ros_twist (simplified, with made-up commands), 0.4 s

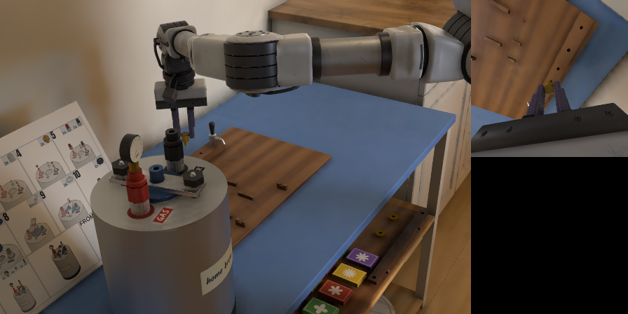R 835 -70 123, 0 0 -100, 89 46 0, 19. Base. Camera 215 1001 776, 36 -78 -51, -92 -39 -5

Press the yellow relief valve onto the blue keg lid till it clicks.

twist: {linear: {x: -0.065, y: 0.148, z: 0.170}, angular: {x: 0.00, y: 0.00, z: 0.00}}
gripper: {position: 0.000}
cmd_vel: {linear: {x: 0.000, y: 0.000}, angular: {z: 0.000}}
